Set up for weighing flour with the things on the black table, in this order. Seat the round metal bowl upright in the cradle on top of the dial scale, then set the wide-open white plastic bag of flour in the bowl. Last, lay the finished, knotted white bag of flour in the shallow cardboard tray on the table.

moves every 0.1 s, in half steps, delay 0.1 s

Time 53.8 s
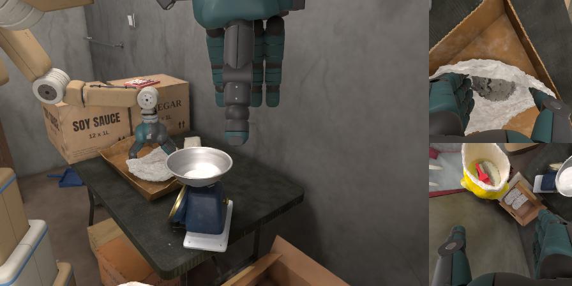C525 R511531353506600492516507598157t500404681i543593684m514593684r486593684l457593684e427492357 L443643513501600495401500486134t500581682i543421684m514421684r486421684l457421684e359565511

Lt500514495i500492498l500492498
Lt500515495i500492498m500497499r500497499l500491498
L494496499t500516494i500491498
Ll500490497
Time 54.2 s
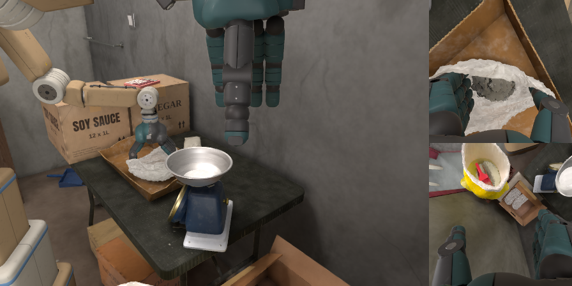C525 R511531353506600492516507598157t500404681i543593684m514593684r486593684l457593684e427492357 L443643513501600495401500486134t500581683i543420684m514420684r486420684l457420684e358565511

L494498499t500517493i500490497
Lt500518492m500497499l500490497
Lt500519492i500490497l500489497
Lt500519492i500489497m500496499
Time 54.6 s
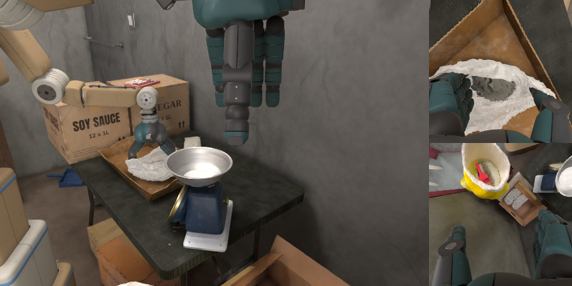C525 R511531353506600492516507598157t500404681i543593684m514593684r486593684l457593684e427492357 L443643513501600495401500486135t500582682i543420684m514420684r486420684l457420684e358565511

L494498499t500520492l500488497
Li500488496m500495498
Lt500521491l500488496
Li500488496m500495498l500487496
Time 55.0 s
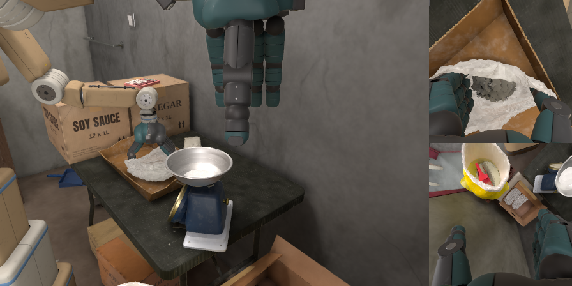C525 R511531353506600492516507598157t500404681i543593684m514593684r486593684l457593684e427492357 L442643513501600495401500486136t500582681i543420684m514420684r486420684l457420684e358565511

Lt500522491i500487496
L496498501t500522491m500494498
L494498499l500486496
Lt500523491i500486496
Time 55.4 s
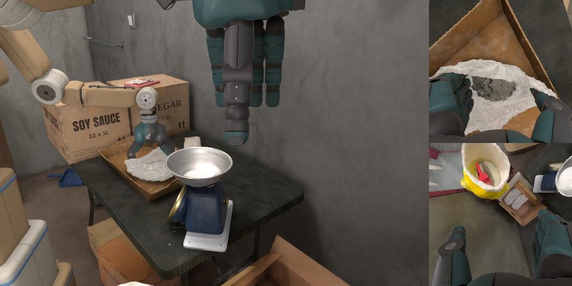C525 R511531353506600492516507598157t500404681i543593684m514593684r486593684l457593684e427492357 L442643513501600495401500486137t500583681i543419684m514419684r486419684l457419684e357566511

Lt500523490i500486495m500493497l500486495
Lt500524490l500486495
Li500486495m500493497l500485495
L497496500t500524490
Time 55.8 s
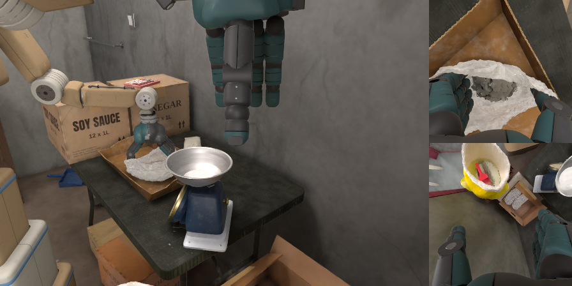C525 R511531353506600492516507598157t500404681i543593684m514593684r486593684l457593684e427492357 L442643513501600495401500486138t500583681i543419684m514419684r486419684l457419684e357566511

Lt500525490i500485495m500492497
Lm500497499l500485495
L497494500m500498500
L497484500t500525490l500484495
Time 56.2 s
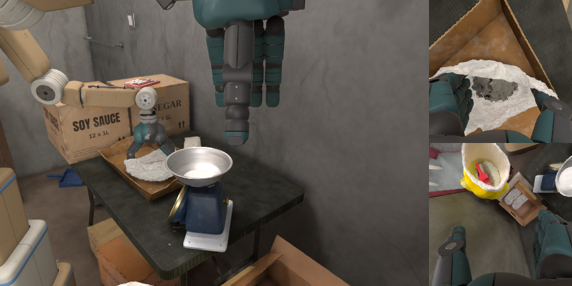C525 R511531353506600492516507598157t500404681i543593684m514593684r486593684l457593684e427492357 L442643513501600495401500486139t500584681i543419684m514419684r486419684l457419684e357566511

L497470500t500525489i500484495r500498500
L497456500m500497499r500497499
L498448501l500483494
L498446501i500483494m500497499r500497499
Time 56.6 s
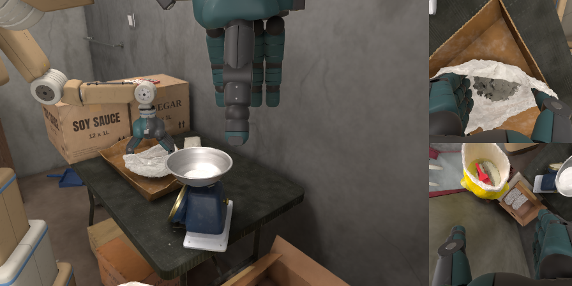C525 R511531353506600492516507598157t500404681i543593684m514593684r486593684l457593684e427492357 L441635513501600495401500485140t500585681i543419684m514419684r486419684l457419684e356566512

L499448498m500496499l500483494
L499456498r500496499l500482494
L498466501
L498482501t500525488m500496498l500482493
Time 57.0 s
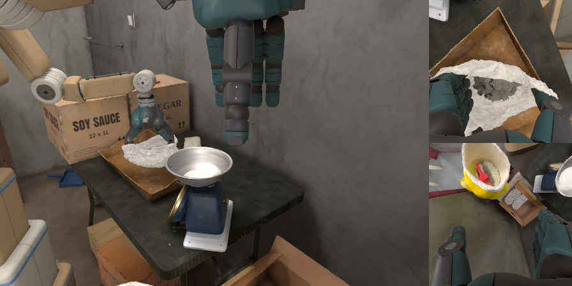C525 R511531353506600492516507598157t500404681i543593684m514593684r486593684l457593684e427492357 L441626513501600495401501485140t500585681i543419684m514418684r486418684l457419684e356565514

Li500483493r500496498
Lm500496498
hold
Li500483494
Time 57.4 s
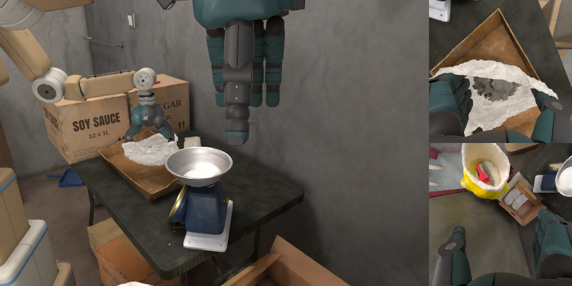C525 R511531353506600492516507598157t500404681i543593684m514593684r486593684l457593684e427492357 L442626513501600495401500485140t500584681i543418683m514418683r486418683l457418683e356565514

Lt500526488
hold
L497496500
hold
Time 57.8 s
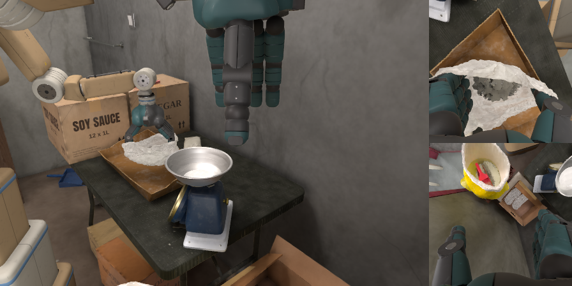C525 R511531353506600492516507598157t500404681i543593684m514593684r486593684l457593684e427492357 L442626513501600495401500485141t500584681i543418683m514418683r486418683l457418683e356565514

Lt500527487m500496499
hold
hold
Lr500496499l500482494
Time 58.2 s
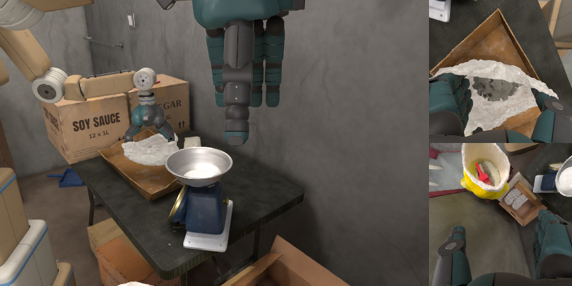C525 R511531353506600492516507598157t500404681i543593684m514593684r486593684l457593684e427492357 L442626513501600495401500485141t500585680i543418683m514418683r486418683l457418683e356565514

hold
Lt500527488
hold
Lr500497500
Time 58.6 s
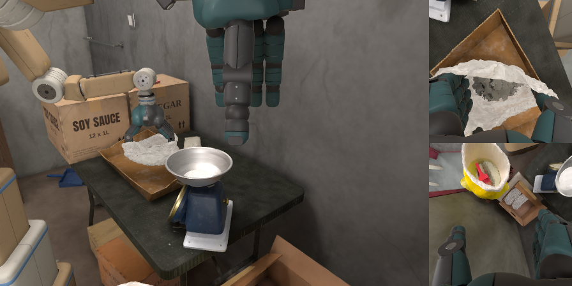C525 R511531353506600492516507598157t500404681i543593684m514593684r486593684l457593684e427492357 L442626513501600495401500485141t500585680i543417683m514417683r486417683l457417683e356565514

Lt500528488
L497494500t500529487i500482494m500496499r500496499l500482494
L497478500t500531486i500480493m500494499r500494499l500480493
L499456498m500493499r500493499l500479493
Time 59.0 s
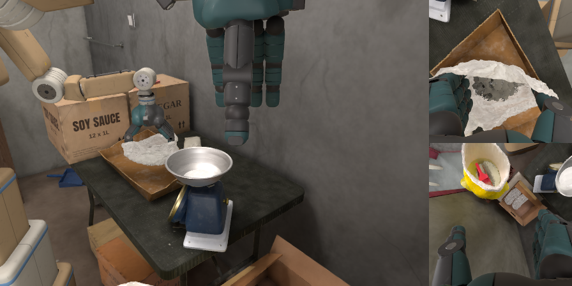C525 R511531353506600492516507598157t500404681i543593684m514593684r486593684l457593684e427492357 L441624513501600495401500485143t500586680i543417684m514417684r486417684l457417684e356565514

L505430493t500531486i500480493m500493499
L512414483499498498500t500530486i500480493r500494499l500480493
L531416465498498497500
R494498499 L549426446497496492500m500494498r500494498l500480492
